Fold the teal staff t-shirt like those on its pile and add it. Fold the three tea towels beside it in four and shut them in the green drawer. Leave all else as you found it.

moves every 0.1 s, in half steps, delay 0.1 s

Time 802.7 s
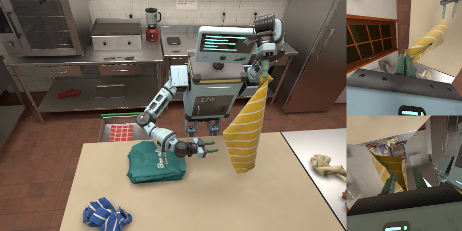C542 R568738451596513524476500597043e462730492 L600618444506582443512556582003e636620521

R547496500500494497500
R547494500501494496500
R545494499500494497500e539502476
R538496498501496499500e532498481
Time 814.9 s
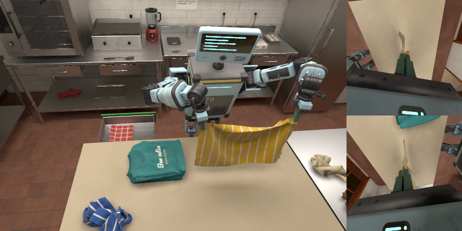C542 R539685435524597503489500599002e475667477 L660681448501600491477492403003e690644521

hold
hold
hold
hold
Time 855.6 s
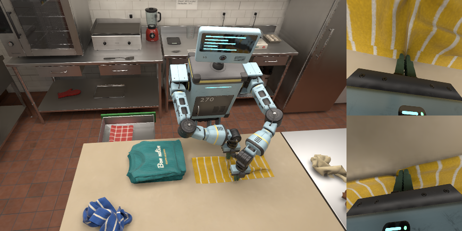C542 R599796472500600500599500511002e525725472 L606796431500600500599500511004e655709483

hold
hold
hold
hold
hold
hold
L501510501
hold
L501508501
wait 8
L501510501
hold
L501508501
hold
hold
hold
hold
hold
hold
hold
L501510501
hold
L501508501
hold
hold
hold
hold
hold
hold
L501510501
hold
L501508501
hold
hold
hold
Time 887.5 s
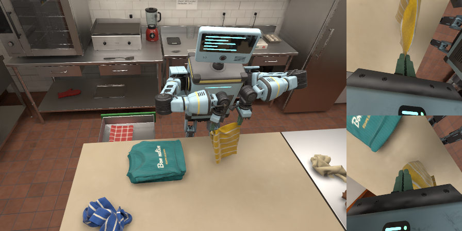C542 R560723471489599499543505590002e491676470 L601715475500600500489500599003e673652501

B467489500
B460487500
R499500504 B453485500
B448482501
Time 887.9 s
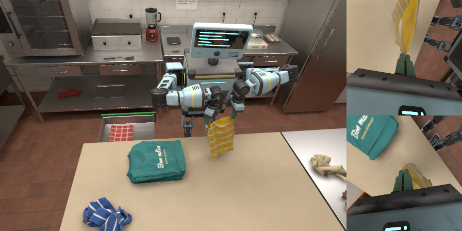C542 R553723486489599499543506590002e485676483 L594715490500600500489500599003e667652514

B443481501
B440480500
B437479500
B436479500
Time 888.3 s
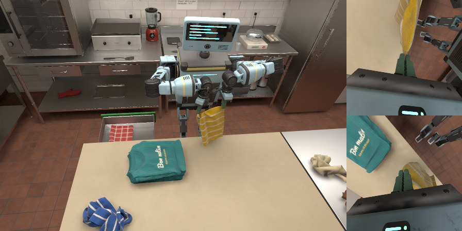C542 R542723511489599499543506590002e474676507 L583715515500600500489500599003e656652538

B436479500
B437479500
B439480501
B442481501
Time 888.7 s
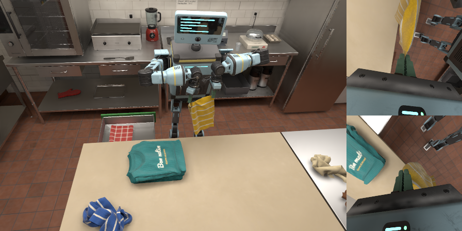C542 R530723538489599499543506590002e461676534 L570715542500600500489500599003e644652565

B448482500
B454484500
B460487500
B467489500
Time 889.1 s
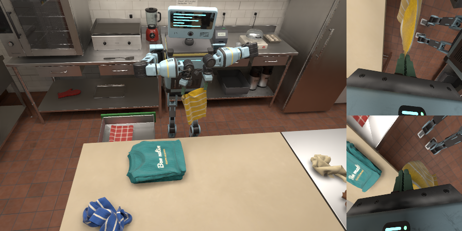C542 R519723560489599499543506590002e451676556 L560715564500600500489500599003e633652588

B475492500
B484495500
L503502494501498501500 B492498500
L503502494 B498499500
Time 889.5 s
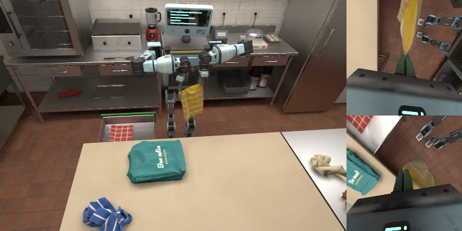C542 R515723569489599499543506590002e446676567 L556715574500600500489500599003e628652599

B500497500
B499495500
B498492500
B497489500
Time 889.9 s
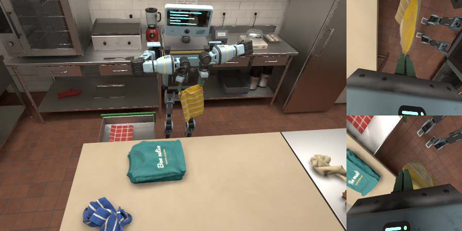C542 R514723569489599499543506590002e445676568 L555715573500600500488500599003e627652600

B497487501
B496485501
B496483500
B496481500
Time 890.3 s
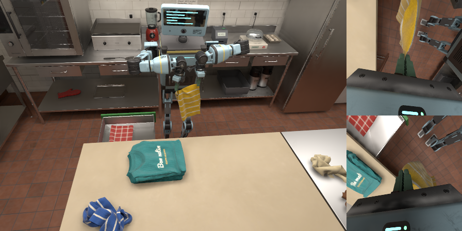C542 R508723570489599499543506590002e439676568 L549715574500600500488500599003e621652601

B495479500
B494477500
B494475500
B494473500
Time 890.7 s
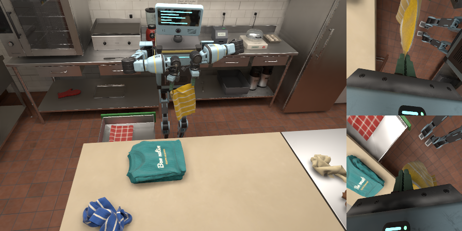C542 R498723571489599499543506590002e430676570 L539715575500600500488500599003e612652602

B493471500
B493470500
B493468500
B492467500
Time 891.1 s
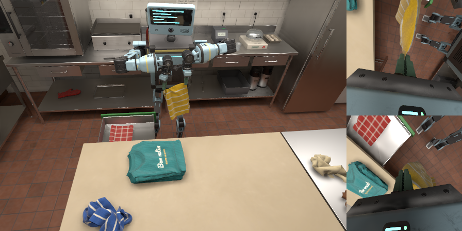C542 R485723572489599499543506590002e417676571 L525715577500600500488500599003e599652603

B492465500
B492464500
B491463501
B491463501
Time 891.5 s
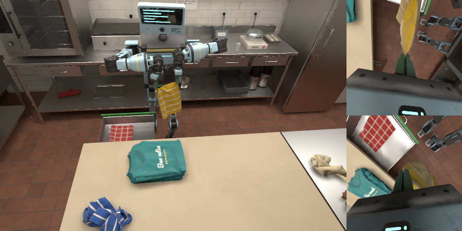C542 R469723574489599499543506590002e401676573 L509715579500600500488500599003e583652605

B491463500
B491462500
B491461500
B491460500
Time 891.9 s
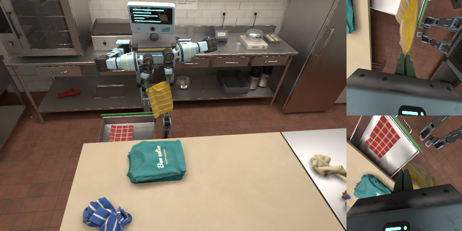C542 R452723576489599499543506590002e384676575 L492715581500600500488500599003e566652607

B491460500
B491461500
B491462500
B491462500
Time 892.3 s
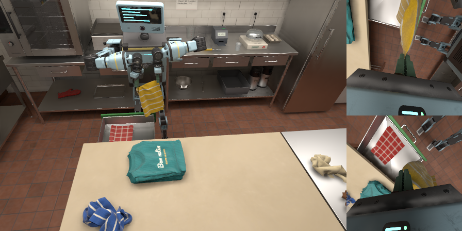C542 R433723578489599499543506590002e366676577 L474715583500600500488500599003e548652609

B491462501
B491463501
B491463500
B492464500
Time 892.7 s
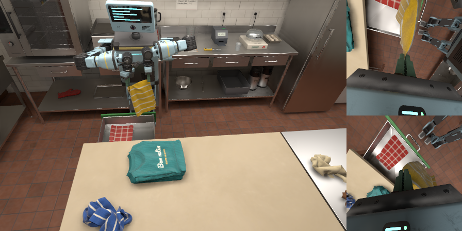C542 R416723580489599499542506590002e349676578 L457715585500600500488500599003e531652611

B492465500
B492467500
B493469500
B493470500
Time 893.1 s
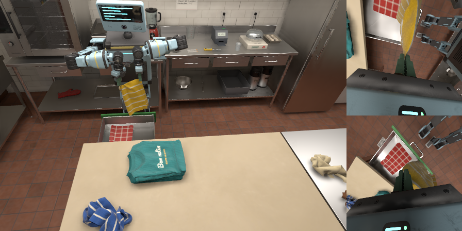C542 R401723582489599499542506590002e333676580 L441715586500600500488500599003e515652613

B493471500
B494472500
B494474500
B494477500
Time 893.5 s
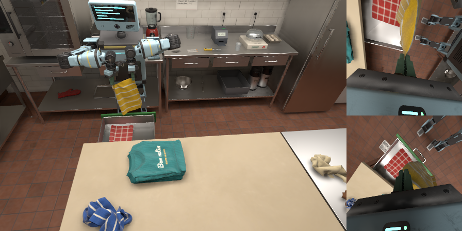C542 R388723583489599499542506590002e320676582 L428715588500600500488500599003e502652614

B495479500
B496481501
B496483501
B497485500
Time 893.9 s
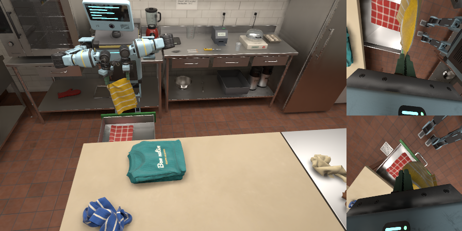C542 R379723584489599499542506590002e310676583 L419715589500600500488500599003e492652615

B497488500
B497490500
B498492500
B499495500
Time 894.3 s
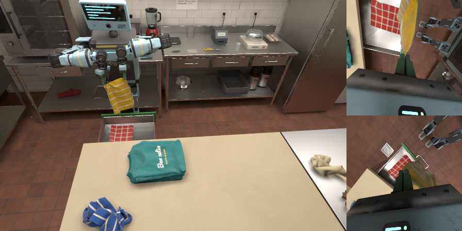C542 R373723585489599499542506590002e304676583 L414715590500600500488500599003e486652616

B500497500
hold
hold
hold
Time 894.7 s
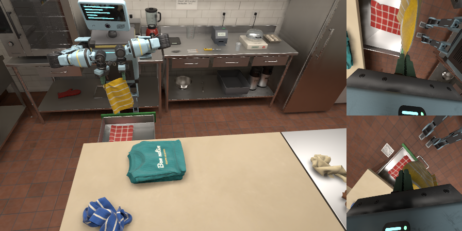C542 R372723585489599499542506590002e302676583 L413715589500600500488500599003e485652616

hold
hold
hold
hold
hold
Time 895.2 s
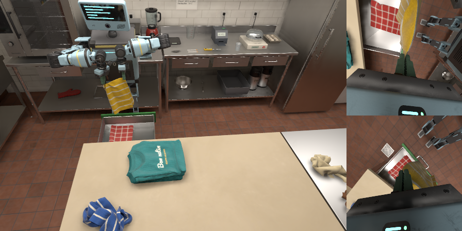C542 R372723585489599499542506590002e302676583 L413715589500600500488500599003e485652616

hold
hold
hold
hold
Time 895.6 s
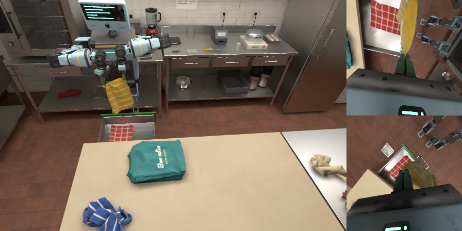C542 R372723585489599499542506590002e302676583 L413715589500600500488500599003e485652616

R499500510 L499500510
R496502521 L496502521
R495504534 L495504534
R494506544 L495508543
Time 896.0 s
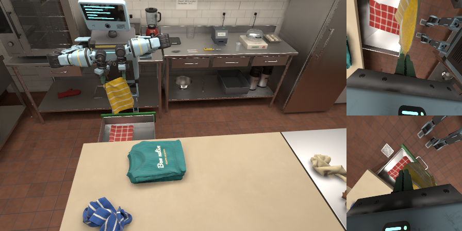C542 R372724589489599499542506590002e302676583 L412716594500600500488500599003e485652617

R494510547501500499500 L494512544
R494514544 L494514544500502500500
R493516543501502499500 L494516541
R494520541500502497500 L495520540e497492503
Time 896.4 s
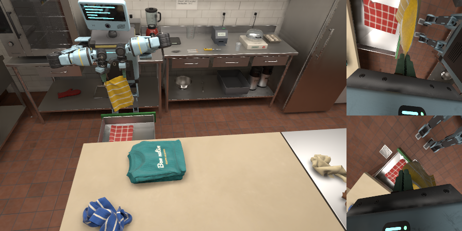C542 R370726598490599499542505590002e302676583 L411718602500600500489500599003e486651618

R494524538 L494526538
R495530534501500499500 L495532534
R496538524 L495540526500502500500
R498542514 L496542516
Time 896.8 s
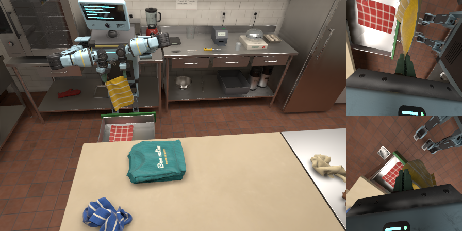C542 R369732606491600499543505590002e302679583 L410725610500600500489500599003e485651617

R497544511 L496544510
R499544510 L497544509
R497546509 L499544507
R497546506e500522497 L497546506e488514483
